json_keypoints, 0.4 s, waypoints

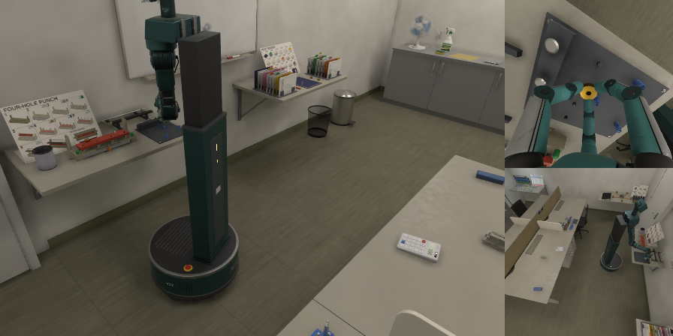R 382 -354 46, 0 -1 -100, -93 37 0, 22, tips 0 -19 152, 17 10 152, -17 10 152. Base. Camera -908 1329 950, 32 -79 -52, -92 -39 2
{"arm": {"points": [381.5, -353.3, 166.3, 401.1, -361.6, 46.4, 362.5, -346.2, 46.2], "thumb": [0.0, -18.9, 151.6], "index": [16.6, 9.6, 151.6], "middle": [-16.5, 9.5, 151.9]}, "base": [0.0, 0.0, 0.000]}

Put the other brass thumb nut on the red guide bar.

{"arm": {"points": [410.8, -216.1, 202.0, 424.3, -214.8, 82.0, 397.9, -217.5, 82.0], "thumb": [0.0, -9.3, 147.0], "index": [3.9, 2.6, 144.9], "middle": [-3.5, 2.1, 144.8]}}
